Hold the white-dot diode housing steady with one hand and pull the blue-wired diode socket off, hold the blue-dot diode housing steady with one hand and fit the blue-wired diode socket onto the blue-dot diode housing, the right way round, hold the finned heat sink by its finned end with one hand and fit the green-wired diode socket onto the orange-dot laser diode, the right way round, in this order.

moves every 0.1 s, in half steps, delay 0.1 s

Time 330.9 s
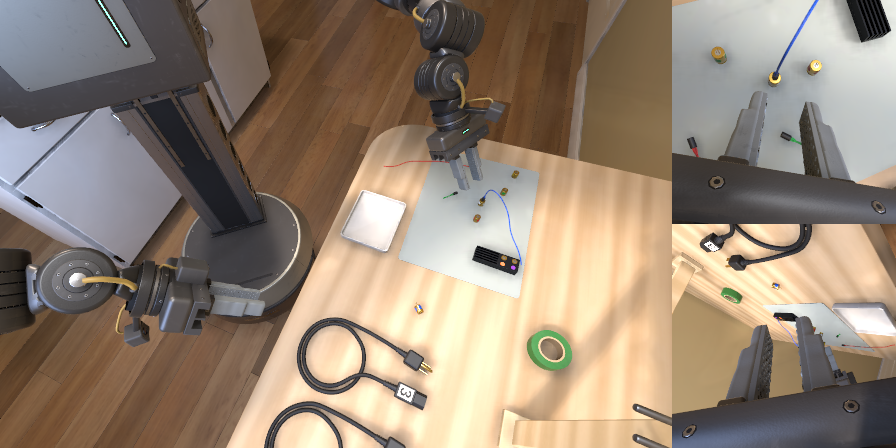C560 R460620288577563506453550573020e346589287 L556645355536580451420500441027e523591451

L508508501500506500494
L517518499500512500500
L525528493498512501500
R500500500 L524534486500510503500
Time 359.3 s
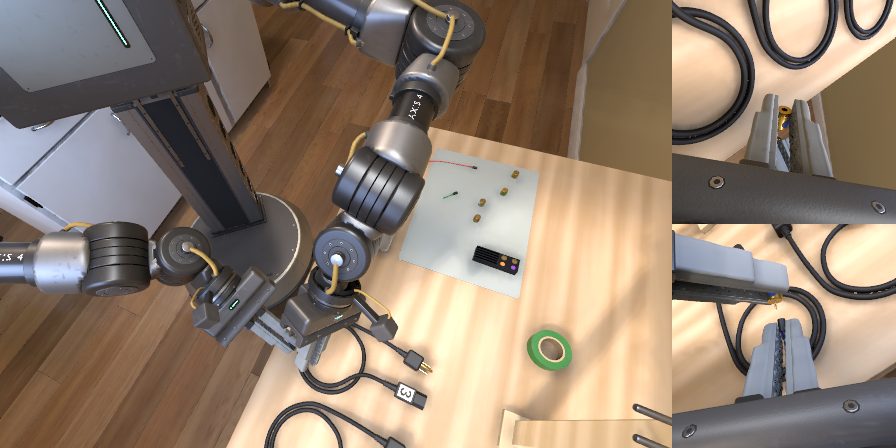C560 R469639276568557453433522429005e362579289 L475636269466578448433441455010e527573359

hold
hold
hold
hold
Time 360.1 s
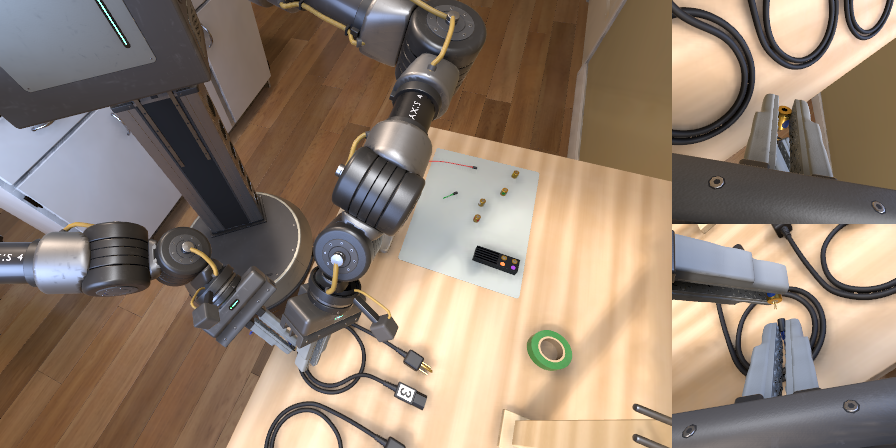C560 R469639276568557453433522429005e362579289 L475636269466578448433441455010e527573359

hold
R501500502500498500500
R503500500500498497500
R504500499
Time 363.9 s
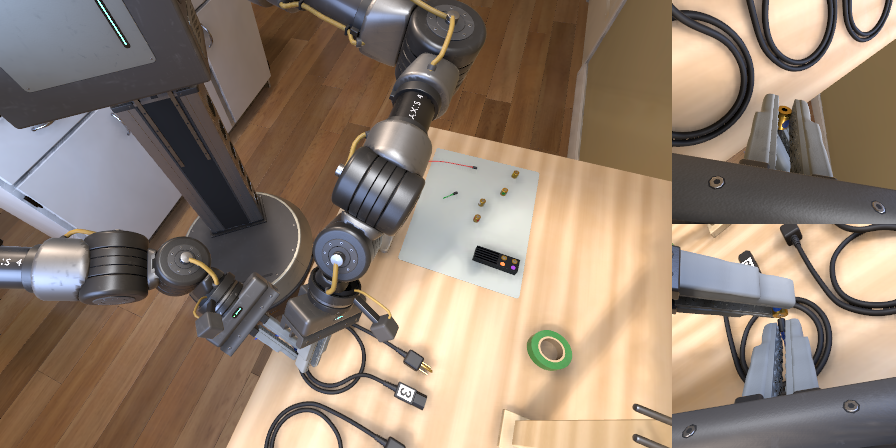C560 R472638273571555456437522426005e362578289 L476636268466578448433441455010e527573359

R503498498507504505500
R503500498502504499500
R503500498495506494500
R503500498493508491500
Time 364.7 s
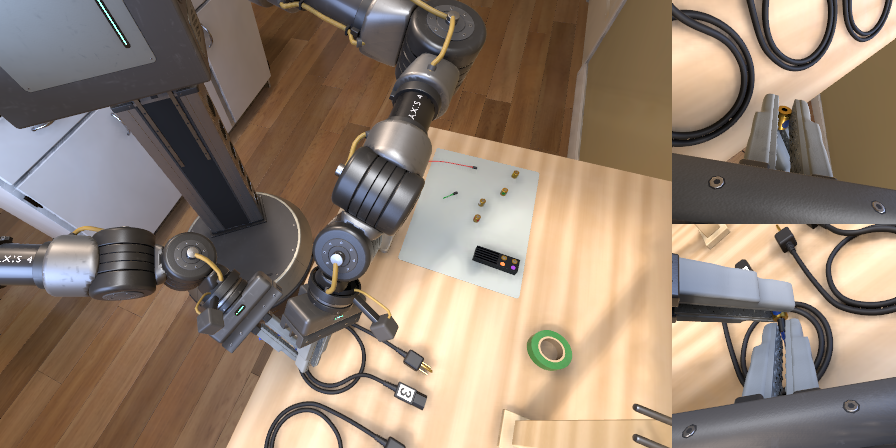C560 R473638273569553451433523430005e364579290 L475636268466578447433441456010e527574360

R502498499502496503500
R502498499501498502500
hold
R503500498
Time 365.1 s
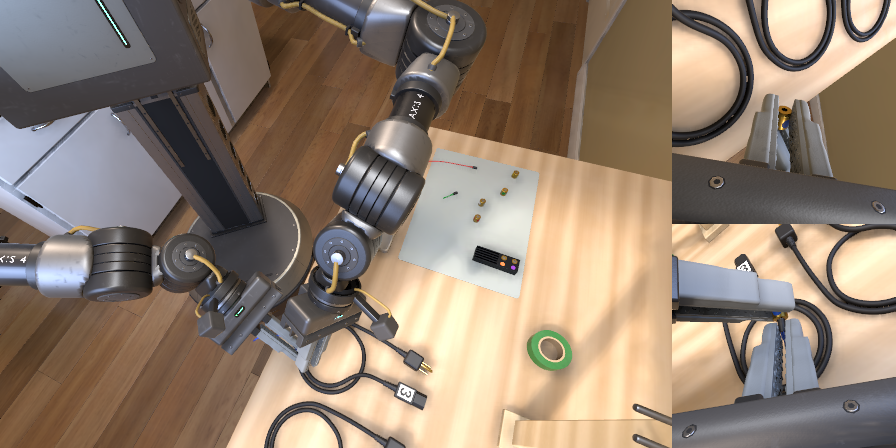C560 R473638273569556454434523429005e364578290 L475636268466578447433441456010e527574360

hold
hold
hold
hold
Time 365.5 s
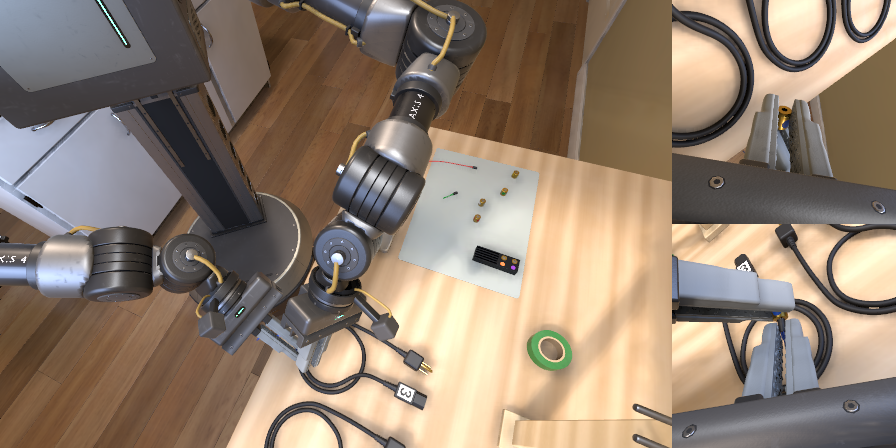C560 R473638273569556454434523429005e364578290 L476636268466578447433441456010e527574360

hold
hold
R503498498
R503498495
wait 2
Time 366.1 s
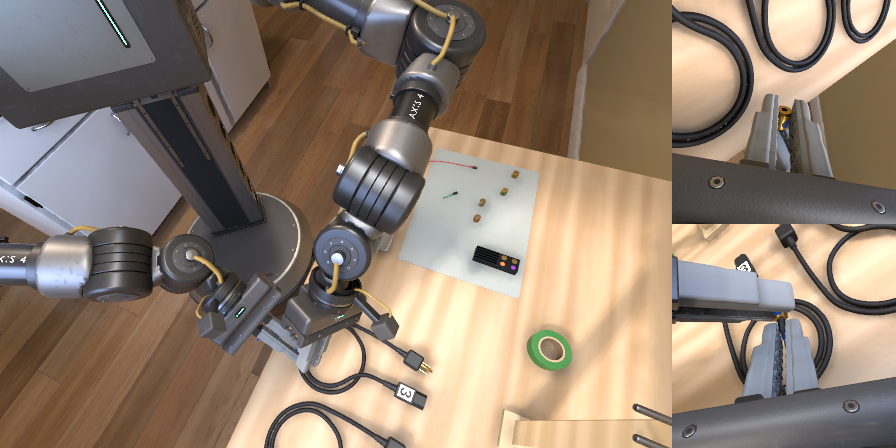C560 R473638273569556454434523429005e364578290 L476636268466578447433441456010e527574360

hold
hold
R498500501
R497502505
R497502505
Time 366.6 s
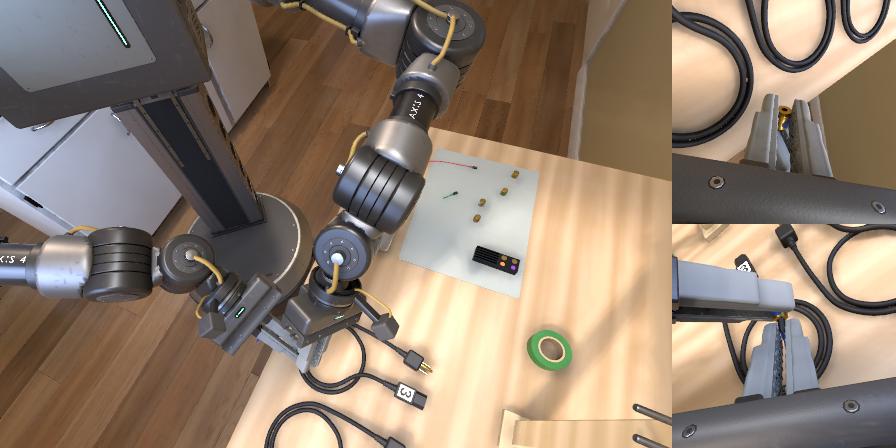C560 R473638273569556454434523429005e364578290 L476636268466578447433441456010e527574360

hold
hold
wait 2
R500500500500500500510
R500500500500500500508
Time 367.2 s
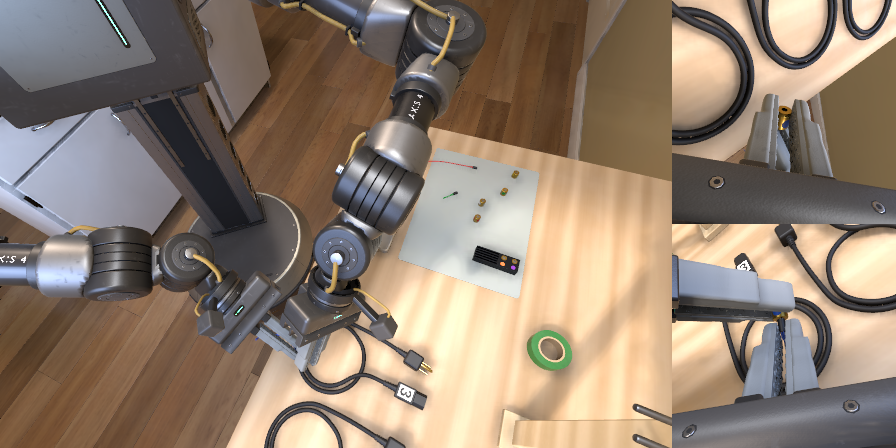C560 R472638274569555454434523429005e363579290 L475636269466578448433441456010e527574360

hold
hold
hold
hold
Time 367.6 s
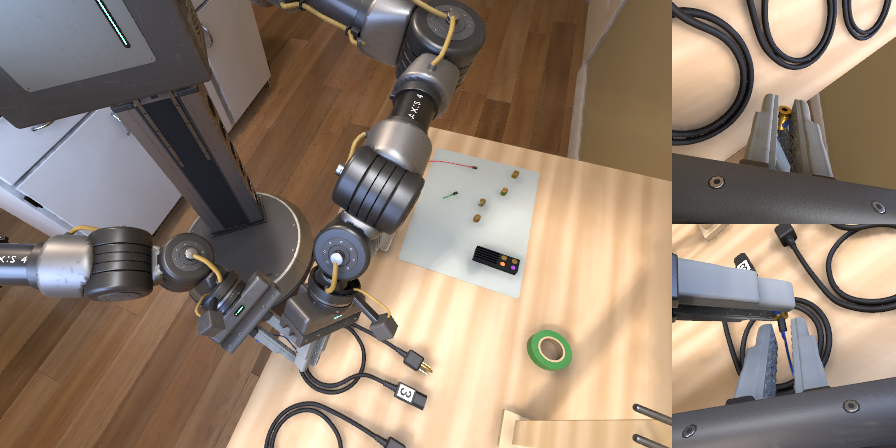C560 R472638273569556454434523429013e363579290 L475636269466578447433441456010e527574360

hold
hold
R487492510 L513504507505504496500
R474484518500500500517 L530510515511506491500
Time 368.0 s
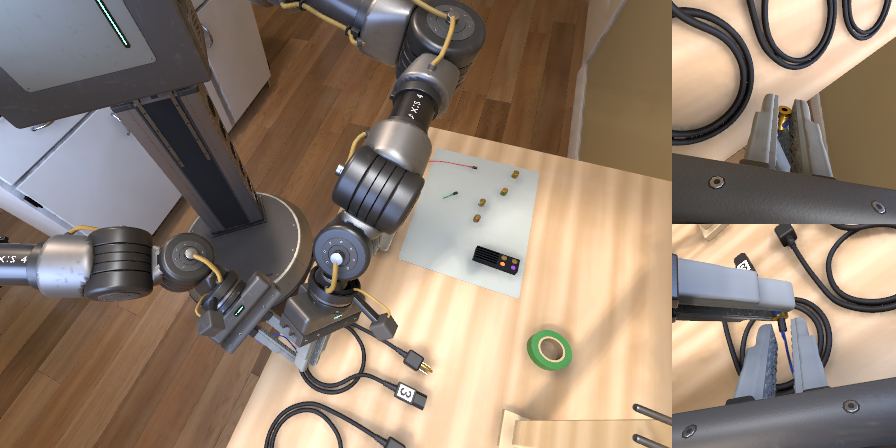C560 R472638274569556454434523429013e363579290 L475636269466578447433441456010e527574360

R455478523 L547512524517508486500
R443476527 L559514530522510483500
R438476528 L567518533525512480500
R443478527 L573518537527514479500
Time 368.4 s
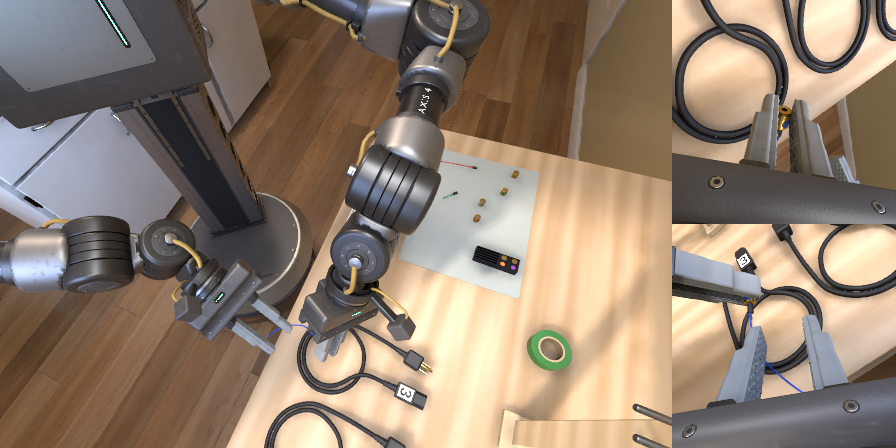C560 R464634278569555454434523429030e356577286 L484639273470586458426451454010e527570359

R449480523 L574518539528514480500
R458484518 L575518537528514480500
R476490511 L575518537527514479500
L574518536527514479500e478466466
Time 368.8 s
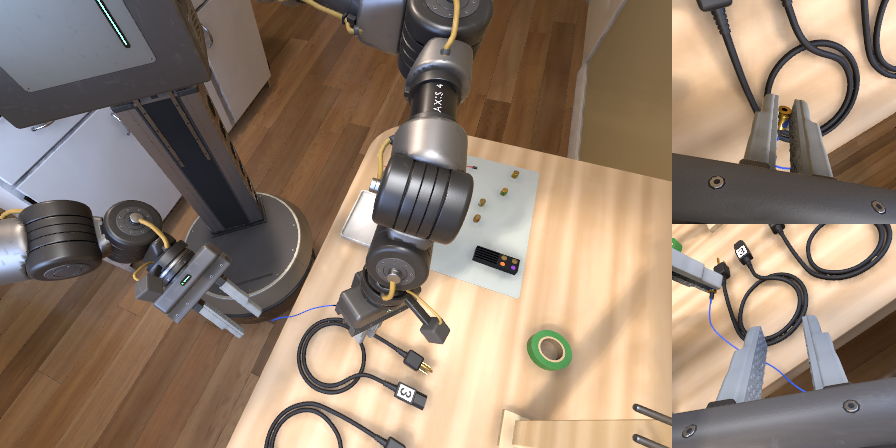C560 R453630283569555454434523429030e347576283 L499643281479595478416471454010e525564355

L569516535525514480500e477460465
Re502492499 L566516532524512481500e476462466
L555524528519510482500e476484466
L543532519514508486500
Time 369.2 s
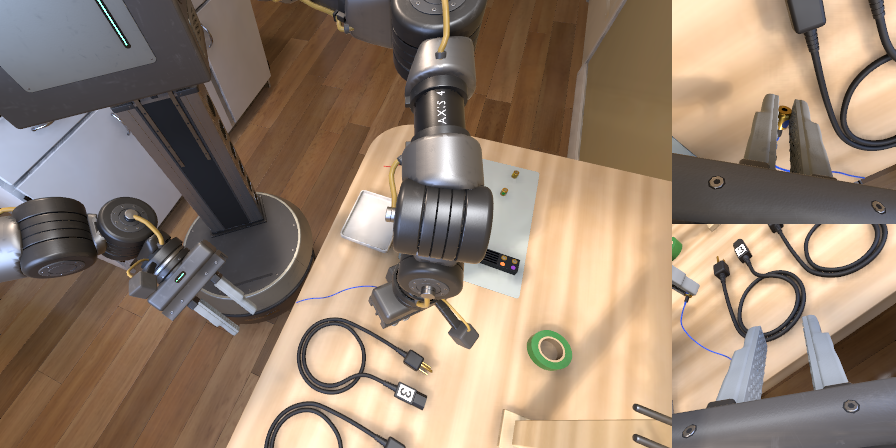C560 R452630284569556454434523429030e347576282 L514647289491600497409491460010e521557348

L526540513509504493500
R500500500 L509540505
L501534502
L498524501
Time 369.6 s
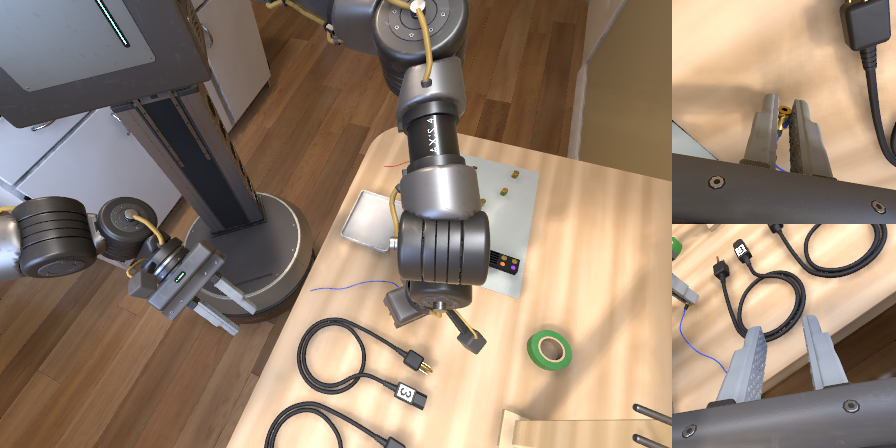C560 R452630284569556454434523429030e347575282 L520654292497600505407499462010e517560344

L500512500
L499504498
hold
hold
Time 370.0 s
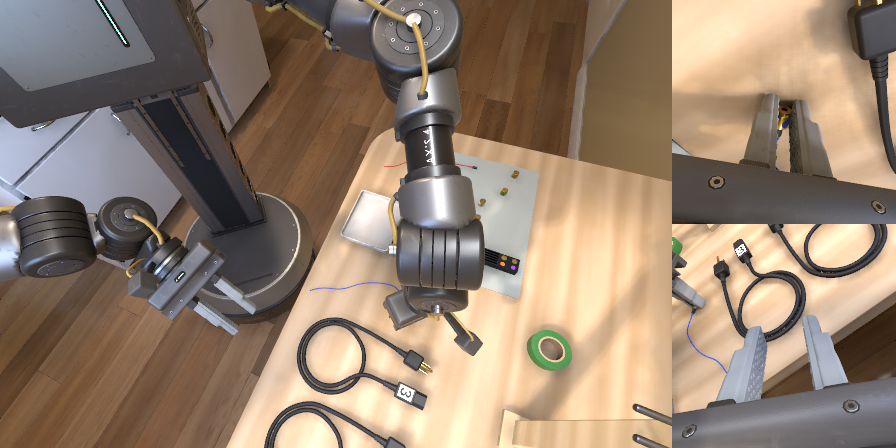C560 R452629284569556454434523429030e347575282 L520657292497600505407499462010e516562343

L500500500500500500512
hold
hold
hold
hold
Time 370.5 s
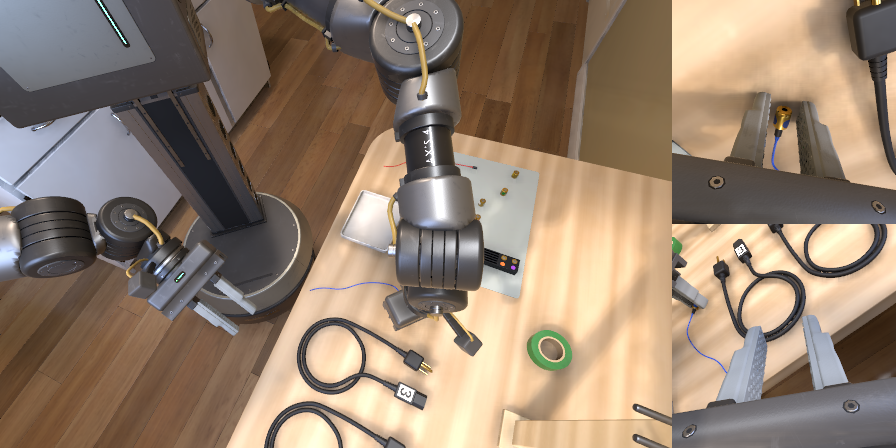C560 R452629284569556454434523429030e347575282 L520657292497600505407499462022e516562343

hold
hold
hold
R501500502503498500488 L500478500
R502498503506496498500 L500456503500498500500
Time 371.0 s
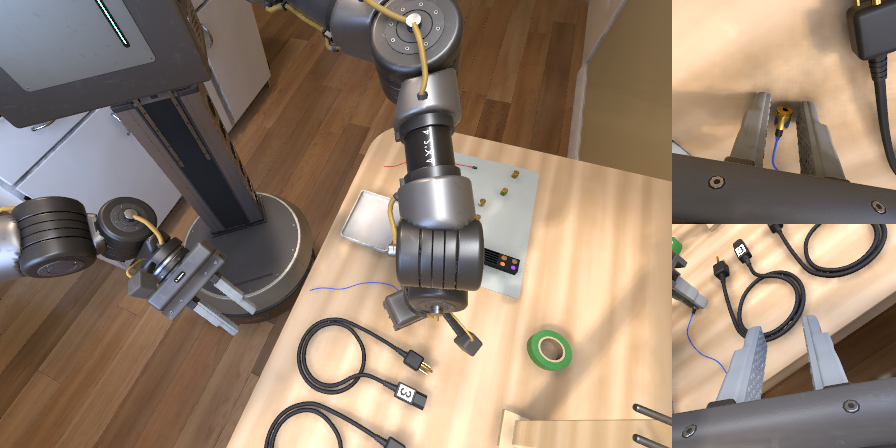C560 R452630284569556454434523429030e347575282 L520657292497600505407499462022e516562343

R503496508509496498500 L508448517499488498500
R505496509510496497500 L519456536500476497500e535462538
R506498511512496496500 L526470549502468499500e539472546
R507498509515494496500 L528486555500462500500e542482553
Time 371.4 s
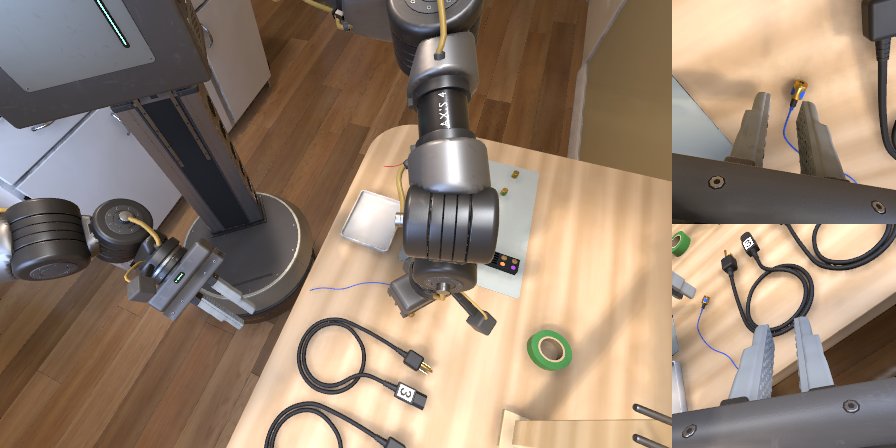C560 R453629285571557460436529429018e346575282 L522647296498600504412501452022e521556348

R509498511516492495500 L529498556499460498500e540486557
R510496513518492494500 L529500556500462497500e534488552
R507498515519492495500 L527500557502462499500e531496552
R508494514519492495500 L527498557499462498500
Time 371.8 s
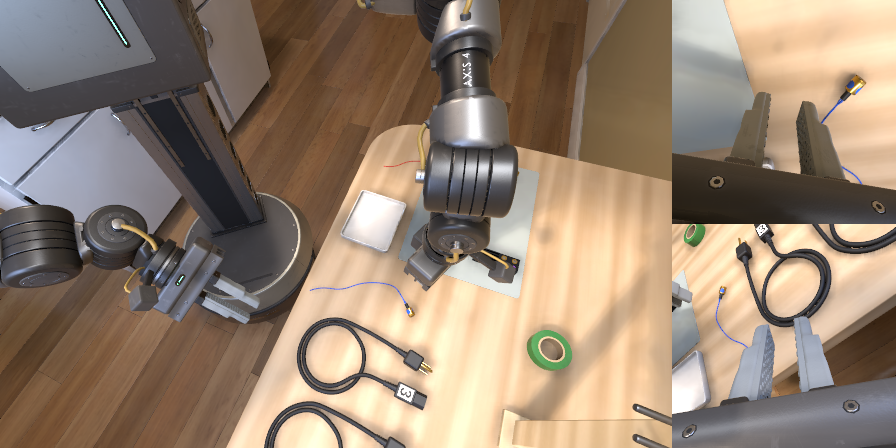C560 R455629288575559470441540430018e344576282 L528647308498600504429501430022e529553359

R508496514516492495500 L529498556499462498500
R508496514516492495500 L527500557499462498500
R507496512518492494500 L529498556502462499500
R507496512518492494500 L527498557502462499500
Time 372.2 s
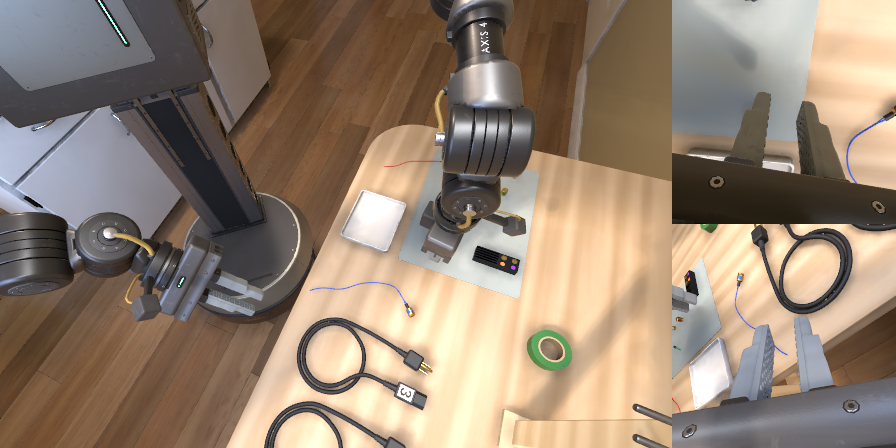C560 R457628290579559482446550432018e342576282 L534647320499600502451501413022e535553372

R508496514519492495500 L529498556499462498500
R508494514518492496500 L527500557499462498500
R508494514516492495500 L529500556499462498500
R508494514516494495500 L528500555500462500500
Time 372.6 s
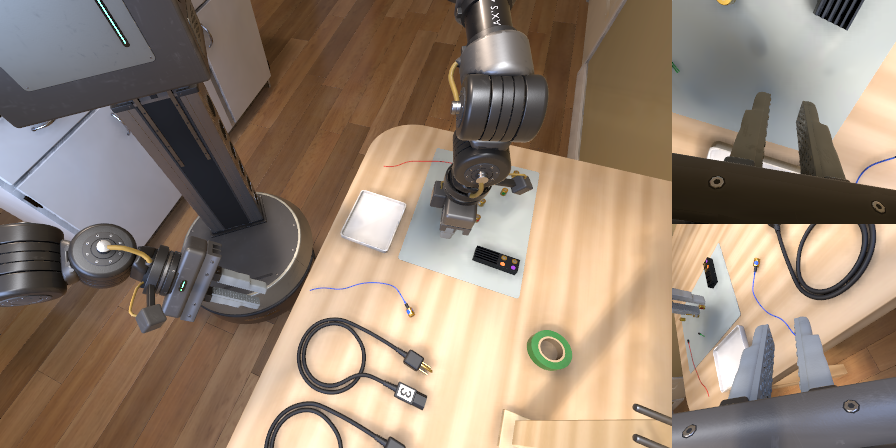C560 R459627293581558494452561437018e341578282 L540646332499600502477501403022e540554385

R507496512516494495500 L527498557500460500500
R507496512516492495500 L527498557499462498500
R506496511516492495500 L529498556499462498500
R506494511515494496500 L528498555500462500500
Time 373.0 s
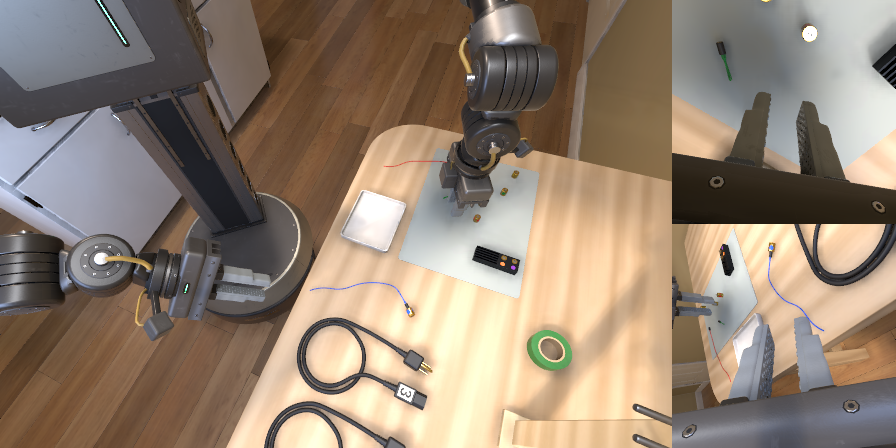C560 R460626296583555505458570442018e341580282 L546646344500600501505501400022e542554397

R505496509512496496500 L525500551500464500500
R506496508512496496500 L526500549499466498500
R505496506510496497500 L522500544499470498500
R503496508510494497500 L519504536500476500500
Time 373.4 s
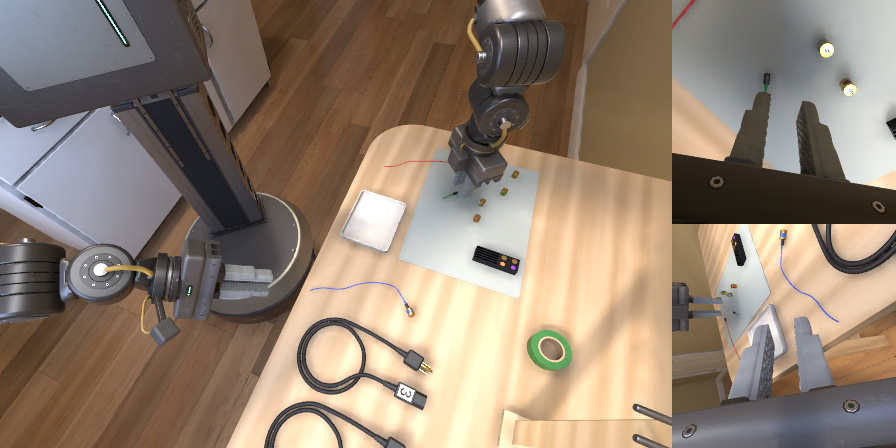C560 R461625297584552513461576448018e340581283 L551646354500600500530500405022e542555408

R503498508509496498500 L511514524500484500500
R504498505506498498500 L507522515500490500500
R502498503504498499500 L502518506
hold
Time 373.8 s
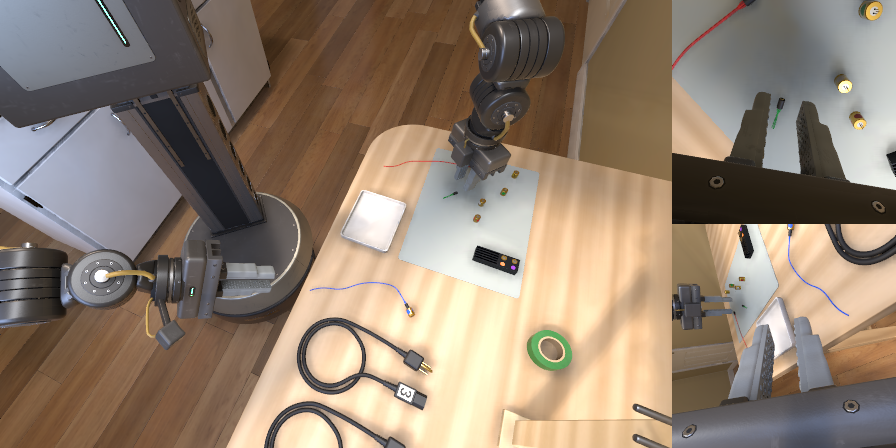C560 R462625299585550518464579451018e341582283 L554649359500600500541500409022e542556413

hold
hold
hold
L499512498500502500492
L498526497502506499500
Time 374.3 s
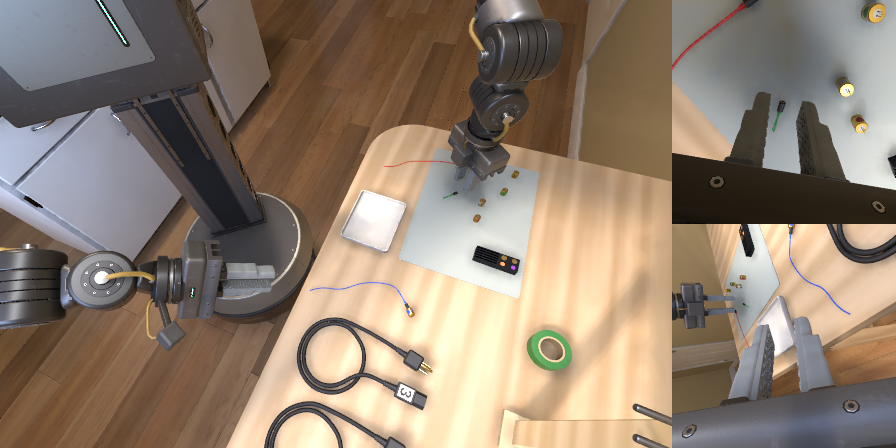C560 R462625299585550519464579451018e341582283 L554650359500600500540500409022e542556413

L498532497502506499500
L498528497500506500500
L499520498
L498514501
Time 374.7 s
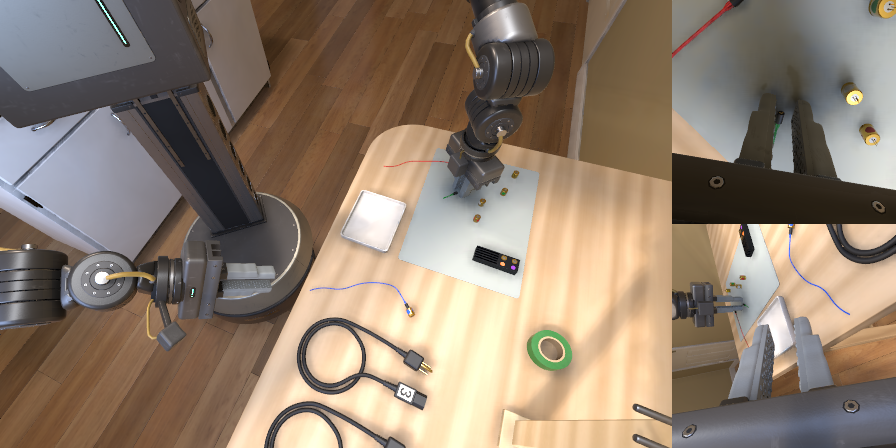C560 R462625299585550519464579451018e341582283 L553656358500600500537500407014e542557410

L498508501
hold
hold
L500502500
L500500500500500500486
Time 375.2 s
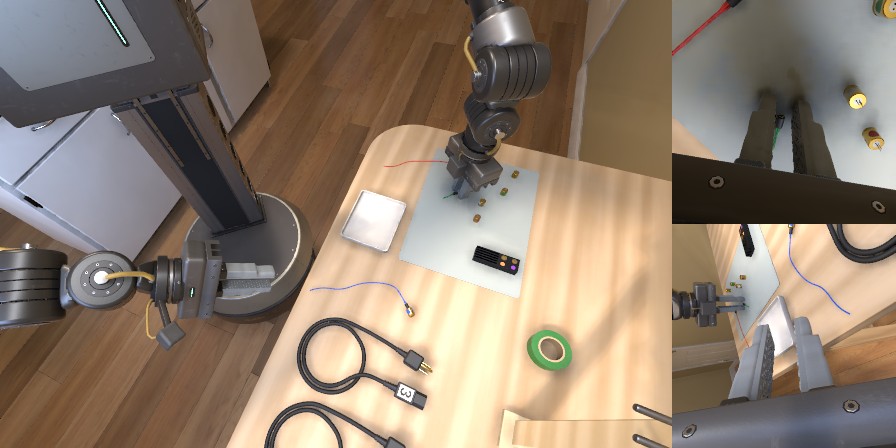C560 R462625299585550519464579451018e341582283 L553657358500600500537500407014e542558410

hold
L500498500
hold
hold
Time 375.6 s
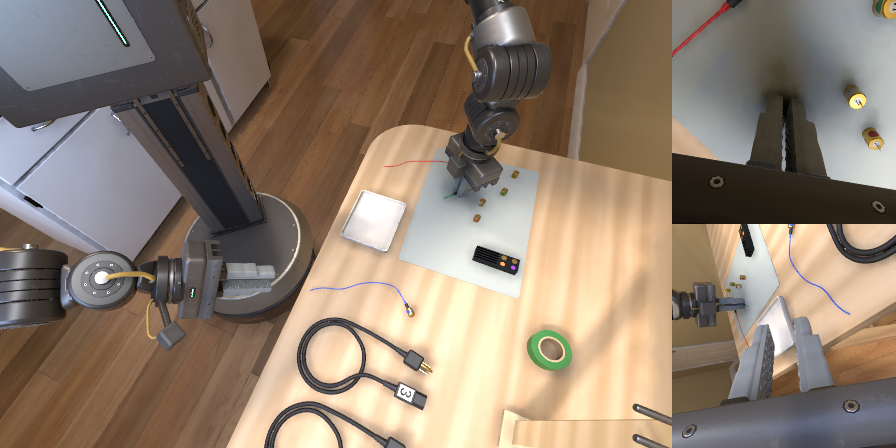C560 R462625299585550519464579451018e341582283 L553657358500600500537500407005e542558410

hold
R500502497497500500500 L500476500
R502504496 L495454497497502500500
R503504495496498501500 L475444479491508502500
R503504495496498501500 L454448458484514502500
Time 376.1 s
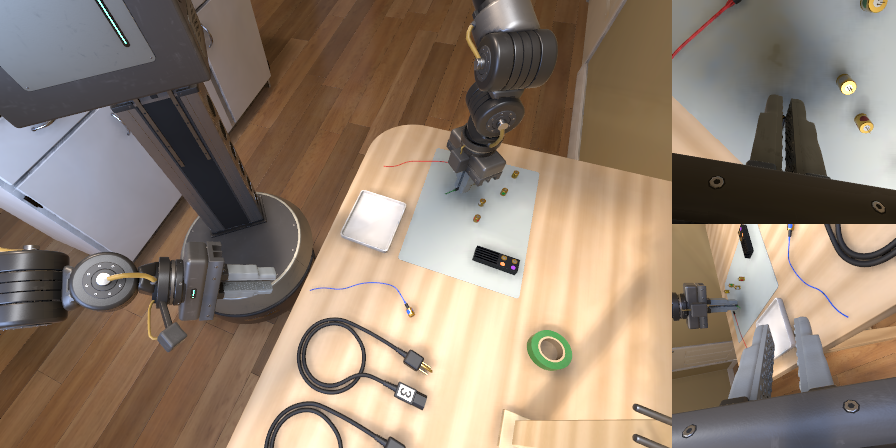C560 R463625298585550518464579450018e341582283 L553651358500600498536498407005e542557412

R505506493494498502500 L434462440475520504500
R507508492494498502500 L427480430471524505500
R510508490494498502500 L423490428468524505500
R513510490494498502500 L419492424468524505500e502498496
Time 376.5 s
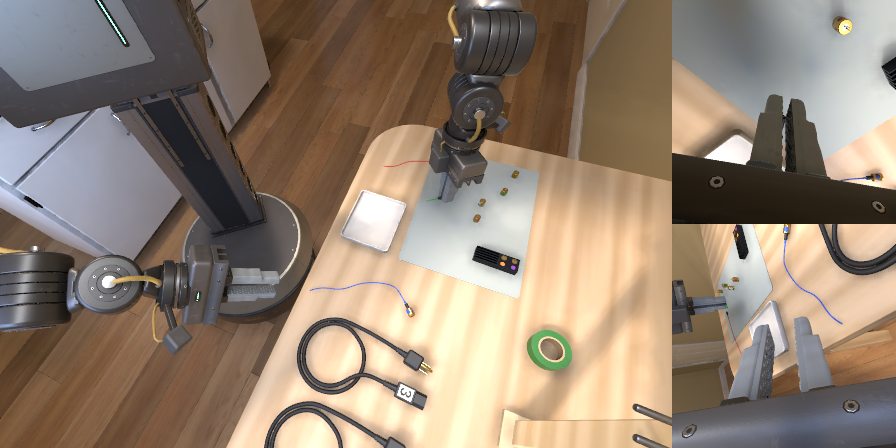C560 R464627297584552517464576446018e343581283 L539644345497598481522483404005e542555415

R513512494494498502500 L419492426468524505500e503498490
R515512496 L419490426467526506500
R514512499497500500500 L417490428467526506500
R516510500 L417490428468526505500
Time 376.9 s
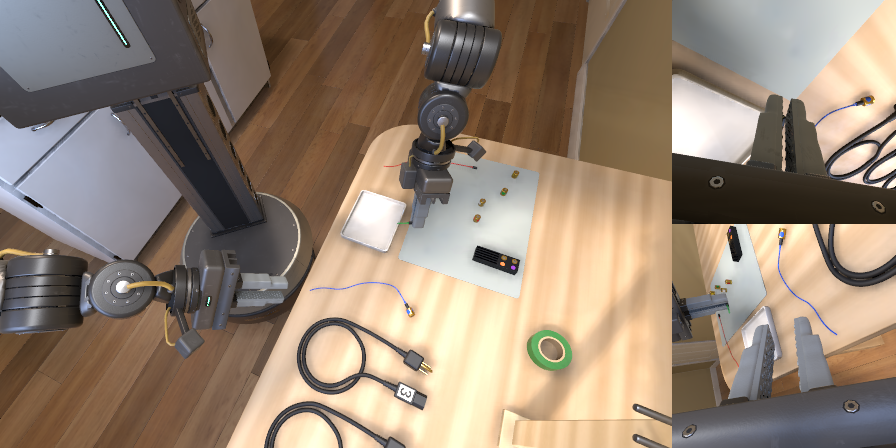C560 R467629296583554517464574443018e347581284 L523642329489591461506462408005e542556413

R515510503 L419490426468526505500
R512508503 L419490426468526505500
R511508504 L417488428467526506500
R510508503 L420488431469524506500
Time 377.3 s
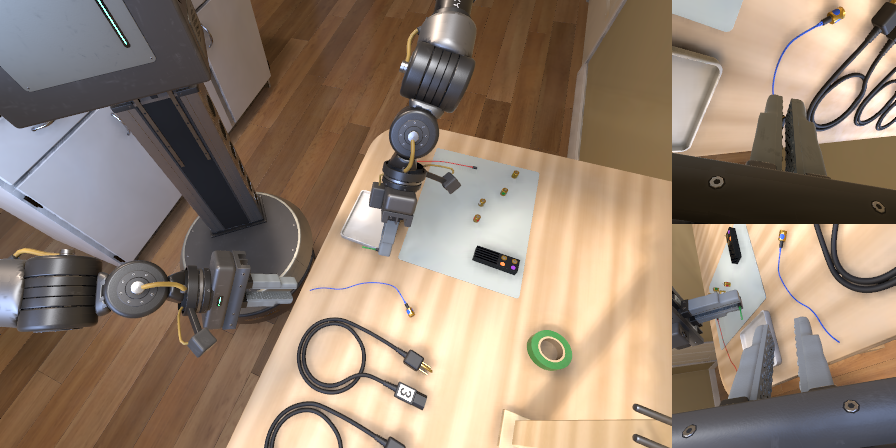C560 R470631296583553516464574443018e350582285 L506640314477581445491442419005e542558407

R510506503 L425490437471522505500e496516457
R508506501 L431490442472520504500e494514454
R508506501 L439490449475518504500e492520458
R508504501 L448494457480516503500e493522465
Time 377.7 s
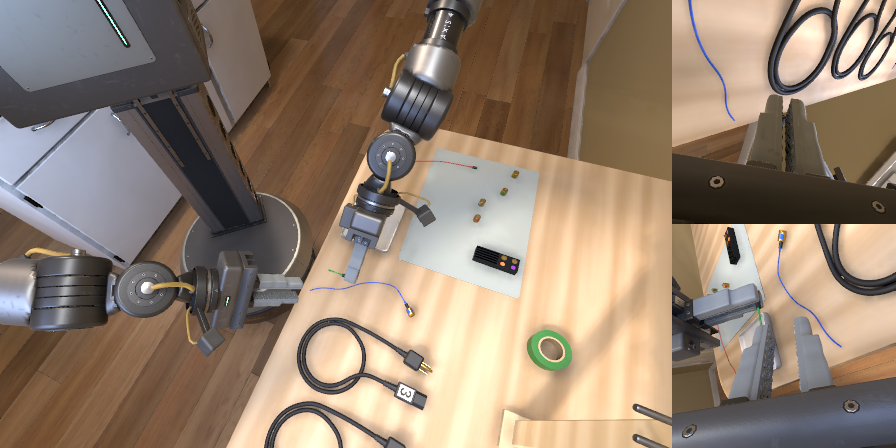C560 R472633297583553516464574443018e352583286 L491638301466568435481427434005e541562397

R507502502 L460496465484512502500e493520472
R504502502 L472494474488508501500e494512477
R503502500 L483498488493506501500
hold
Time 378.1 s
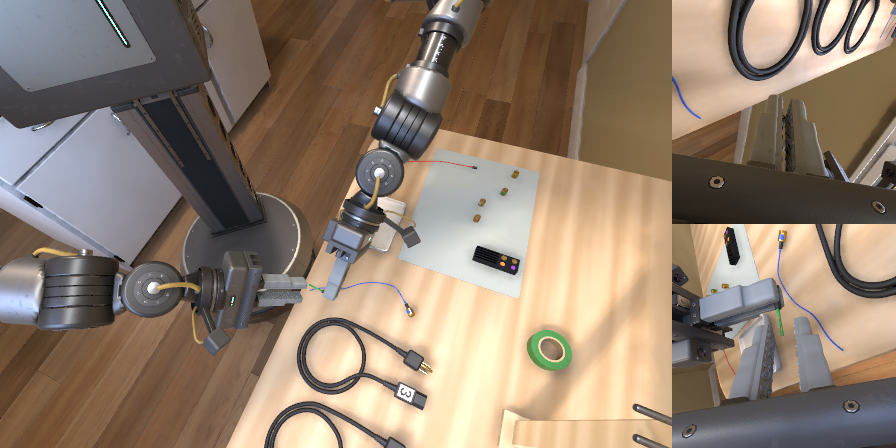C560 R473633297583553516464574443018e354584287 L484637294459560431478421444005e540565391

hold
L500498500
hold
R504502502500500500495
R514508504
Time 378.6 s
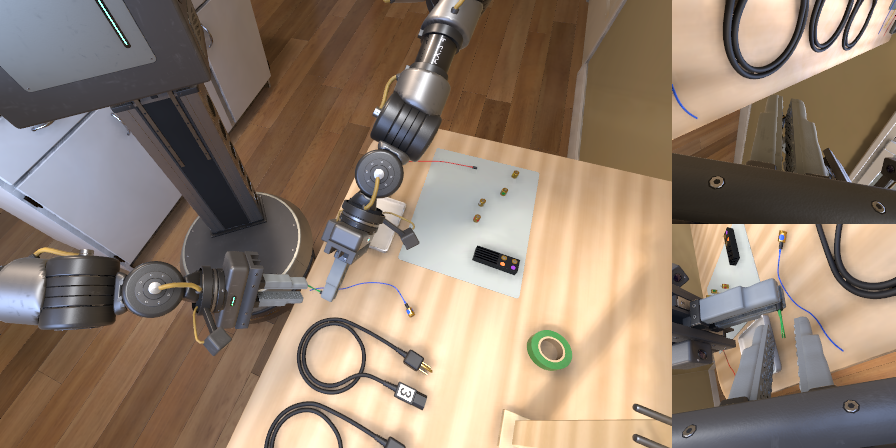C560 R474633297583553516464574443018e354584287 L483637294459560431477420444005e540566391

R522514508
R525514509
R522512505
R518510504
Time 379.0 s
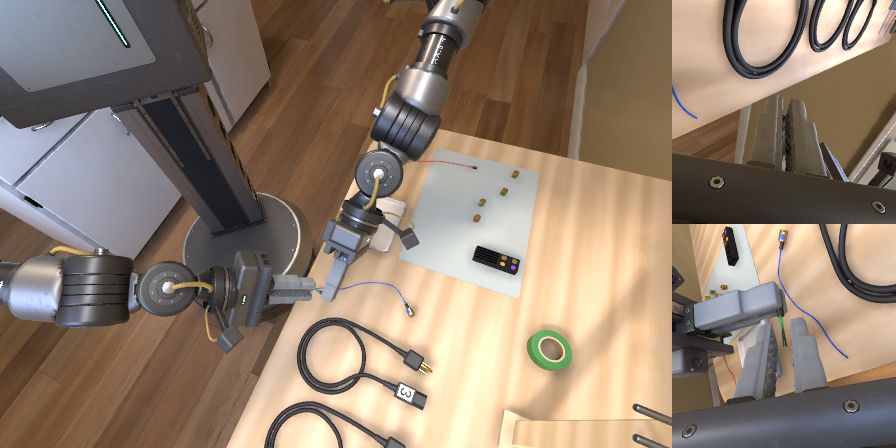C560 R477636298583553516464574443013e358585289 L483637294459560431477420444005e540566391

R511508501
hold
L500500500
R500500500
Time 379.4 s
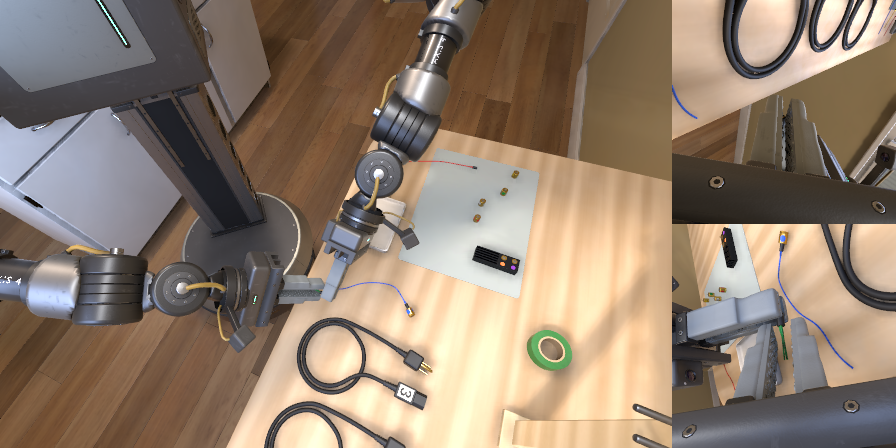C560 R480637298583553516464574443013e361586291 L483637294459560431477420444005e540566391

hold
hold
hold
R502498499
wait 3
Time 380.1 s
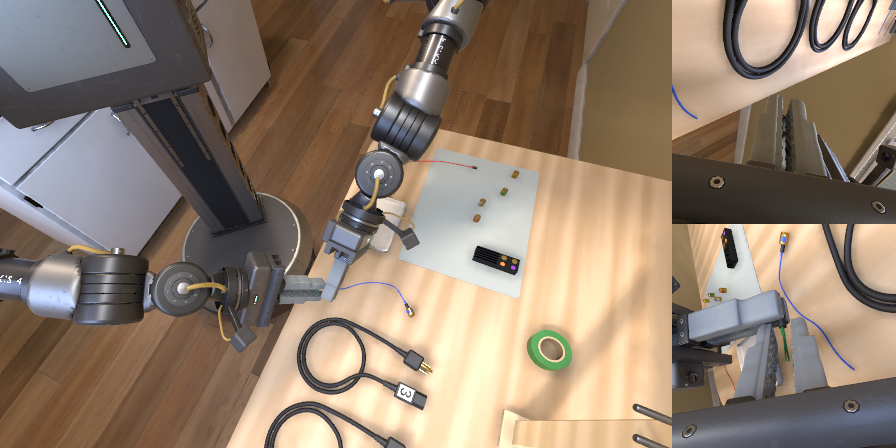C560 R481637298583553516464574443013e362586291 L483637294459560431477420444005e540566391

R497500500498500501487
hold
hold
hold
hold
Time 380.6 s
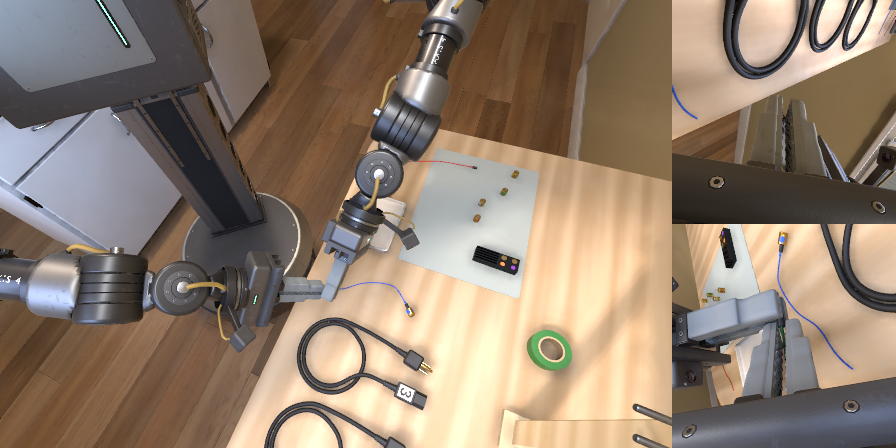C560 R480637298583554516463573442005e361585291 L483637294459560431477420444005e540566391

hold
hold
hold
L500500500500500500511
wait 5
L514488512
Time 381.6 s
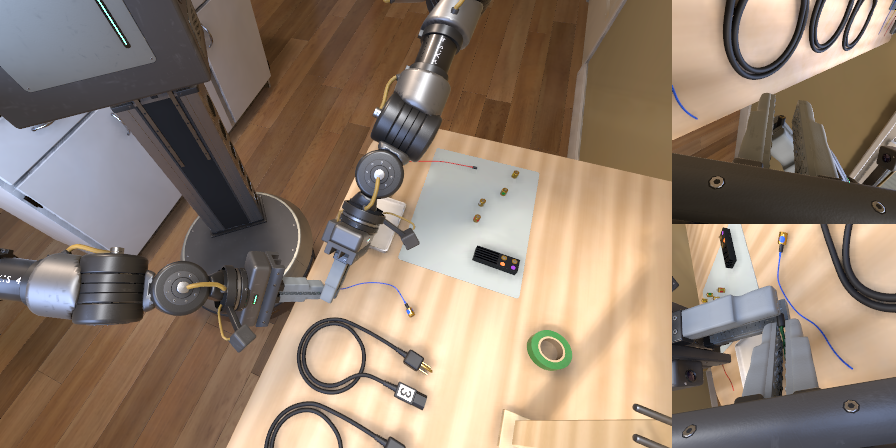C560 R480637298583554516463573442005e361585291 L483637294459560431477420444016e540566391

L534476524
L557470537502498493500
L572474543507496487500
L579490535511492476500
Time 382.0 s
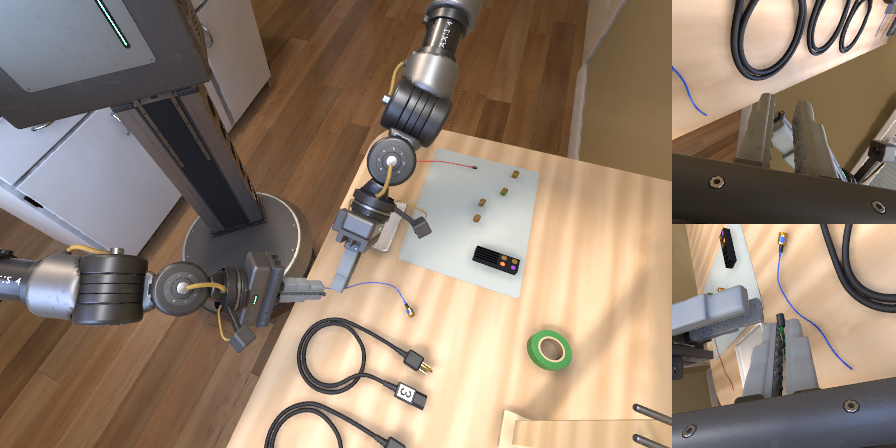C560 R480637298583554516463573443005e361585291 L490633299460561431476421444016e541563398

L580508526516492469530
L579518519518490465500
L578520518518490465500e500482490
L579520519518490465500
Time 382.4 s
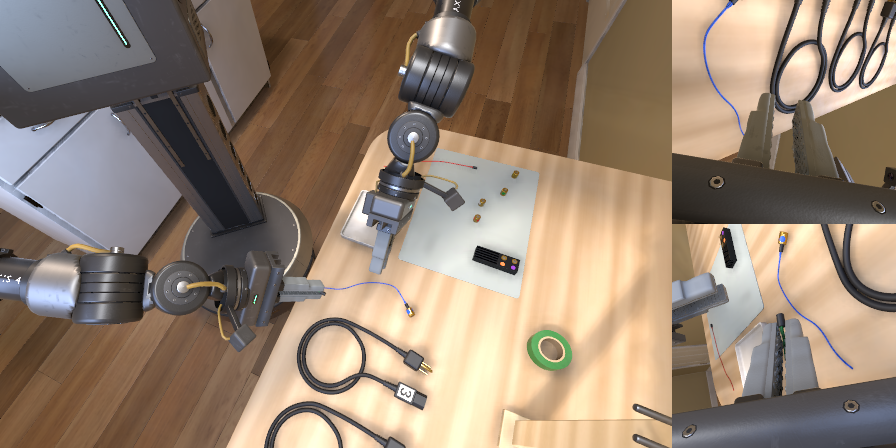C560 R480637298583554516463573442005e361585291 L506633305477574436465433435022e542558404

L579518519518490465500
L579518519518490465500
L579516519517490464500
L580516521517490464500
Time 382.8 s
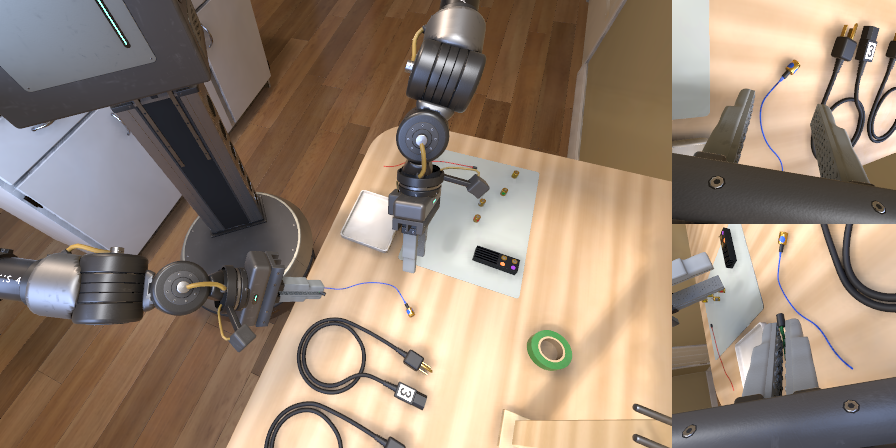C560 R480637298583554516463573442005e361585291 L523637309501584446456452424046e542556402

L580516521518490465500
L580514521518490465500e498492468
L577514520518490465500
R500500500 L575512520518492465500
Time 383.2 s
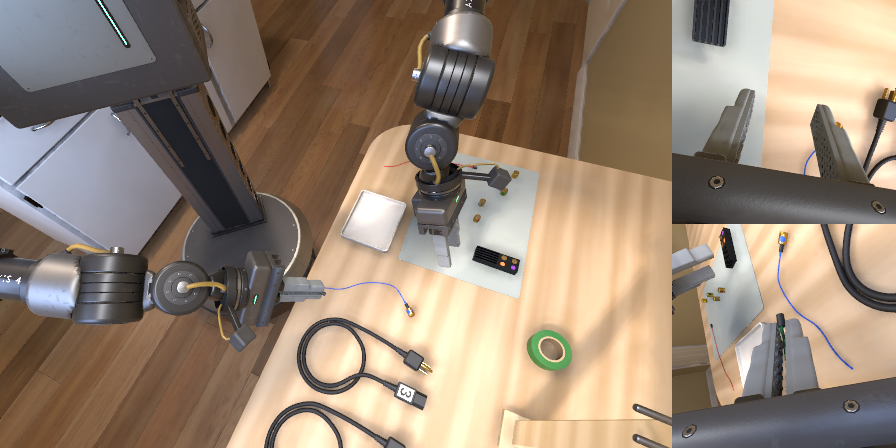C560 R480637298583554516463573442005e361585291 L539640314525587457452473417046e542555397

L569512519515492468500
L561512516513492472500
L551518513511492476500
L532526508508496484500
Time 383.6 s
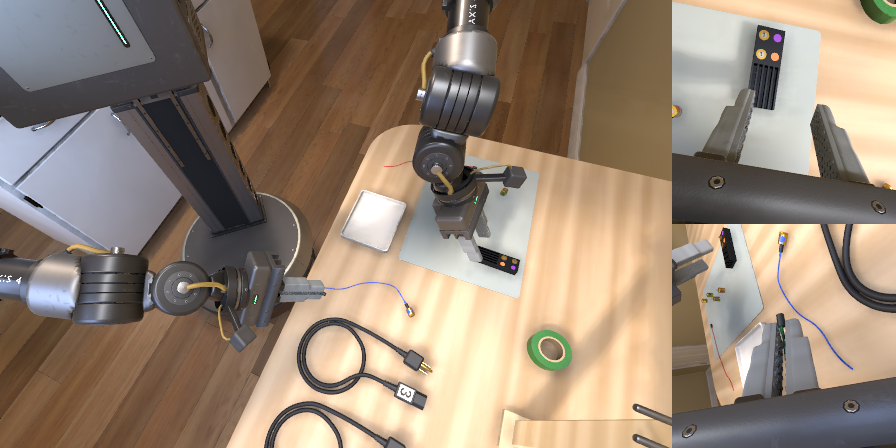C560 R480637298583554516463573442005e362585291 L554643318546583469453493412046e541555392

L515532506504498492500
L504520502
L500508500
L500500500
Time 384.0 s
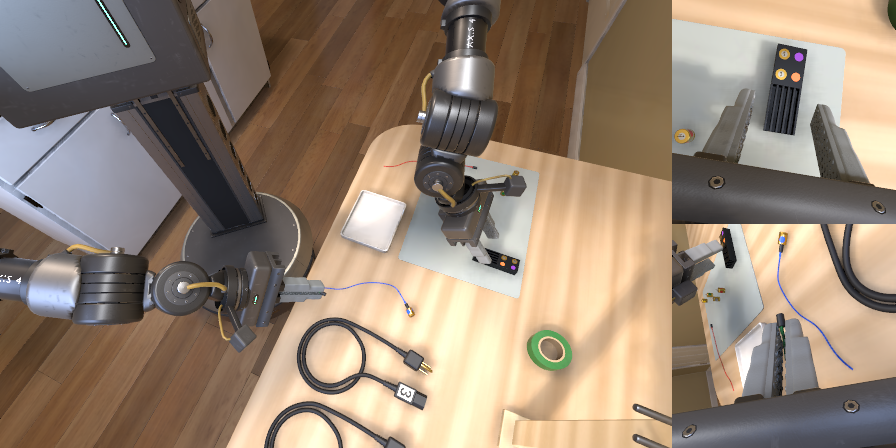C560 R480637298583554516463573442005e362585291 L558648319552581473455500411046e540558388

hold
hold
L502516499500498500496
L502532496500496500500e493510478
L502536496500496500500
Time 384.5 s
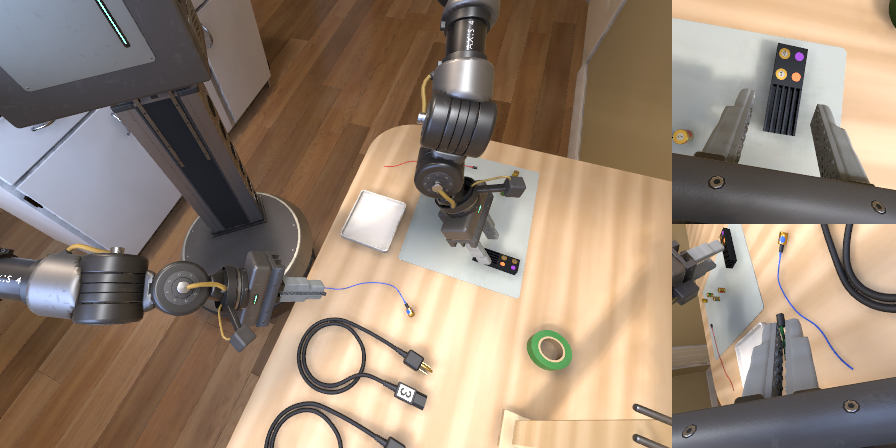C560 R480637298583554516463573442005e362585291 L558649319553581473455500411046e540559388

L500526497
L500516500
hold
hold
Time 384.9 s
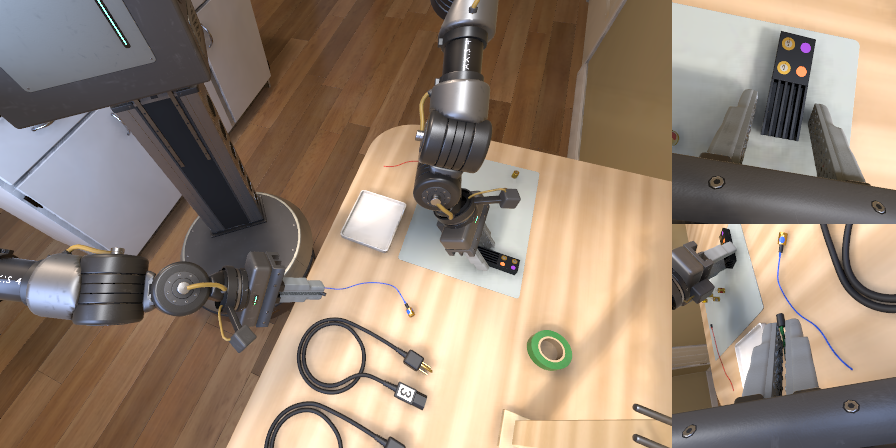C560 R480637298583554516463573443005e362585291 L559655319553581474457500410042e539561384

hold
L500498500500500500460
L500498500500498500460
L498500501500498500472
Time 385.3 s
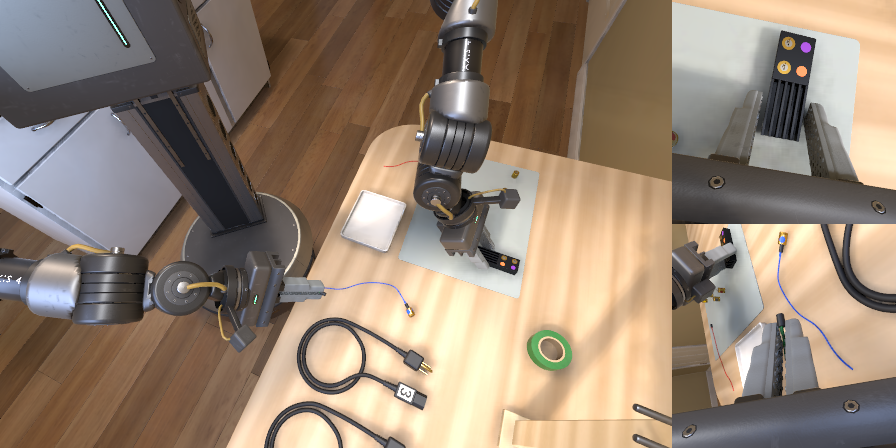C560 R480637298583554516463573442005e362585291 L559655319553581474457500410028e539561384

L497500500500500500500
hold
hold
hold
R500500500506504501500 L500476500
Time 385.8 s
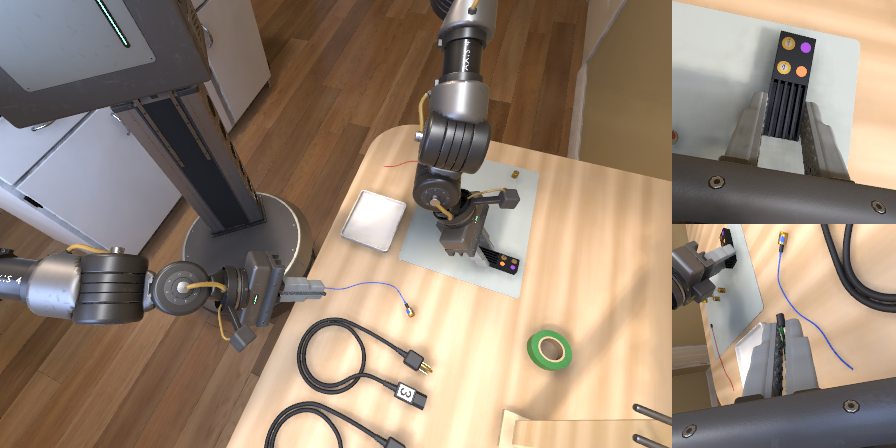C560 R480637298583554516463573442005e362585291 L559655319553581475457500410027e539561384

R500500503510508503500 L498454501500502500500
R499498506514512504500 L489444499500514500500
R501498507517514505500 L478450497500526500500
R502498509521516507500 L469464494500534500500
